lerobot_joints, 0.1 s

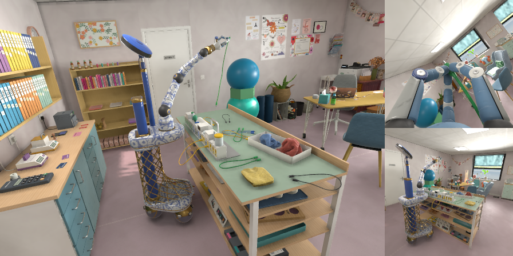R joints -42 39 -98 49 -66 -24 -70, 715 41 1707, 93 0 37, 35 -32 -88, 7, tips 0 -8 144, 12 2 146, -13 5 146. Torso joints 585. Base. Camera -121 -1830 1660, 21 91 -36, 96 -26 -8
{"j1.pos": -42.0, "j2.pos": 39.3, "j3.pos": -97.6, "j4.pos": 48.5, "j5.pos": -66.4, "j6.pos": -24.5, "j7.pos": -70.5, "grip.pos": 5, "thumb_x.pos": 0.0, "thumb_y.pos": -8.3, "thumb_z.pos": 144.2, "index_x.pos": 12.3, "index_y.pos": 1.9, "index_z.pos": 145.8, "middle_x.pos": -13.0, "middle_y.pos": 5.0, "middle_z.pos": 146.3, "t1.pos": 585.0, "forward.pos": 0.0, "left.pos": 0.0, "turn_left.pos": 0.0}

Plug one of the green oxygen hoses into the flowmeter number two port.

{"j1.pos": -41.9, "j2.pos": 39.3, "j3.pos": -97.6, "j4.pos": 48.5, "j5.pos": -66.3, "j6.pos": -24.5, "j7.pos": -70.6, "grip.pos": 0, "thumb_x.pos": 0.0, "thumb_y.pos": -7.0, "thumb_z.pos": 143.5, "index_x.pos": 3.2, "index_y.pos": 0.3, "index_z.pos": 141.8, "middle_x.pos": -4.1, "middle_y.pos": 2.4, "middle_z.pos": 142.2, "t1.pos": 585.0, "forward.pos": 0.0, "left.pos": 0.0, "turn_left.pos": 0.0}
